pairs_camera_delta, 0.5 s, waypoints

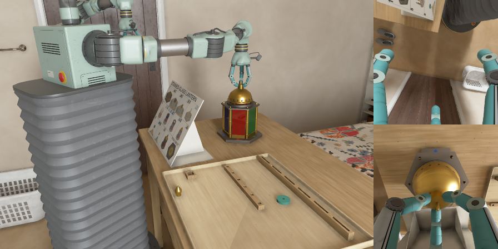R 253 -192 1404, 4 93 35, -27 35 -90, 21, tips 0 -17 146, 18 10 146, -15 9 145. L -292 -389 1528, 4 94 35, -52 32 -79, 142, tips 0 82 147, 71 -41 147, -71 -41 147. Base. Camera 1371, -4 -93 -35

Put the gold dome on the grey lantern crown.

R: position x=+0 y=+2 z=+0 rotation rx=+0.1 ry=+0.0 rz=+0.0 grip=-14 thumb thumb_x=+1 thumb_y=+17 thumb_z=-9 index index_x=-28 index_y=-14 index_z=-18 middle middle_x=+25 middle_y=-8 middle_z=-14 | L: position x=+0 y=+0 z=-1 rotation rx=+0.2 ry=-0.1 rz=+0.1 | base forward=+0 left=+0 turn_left=+0.0
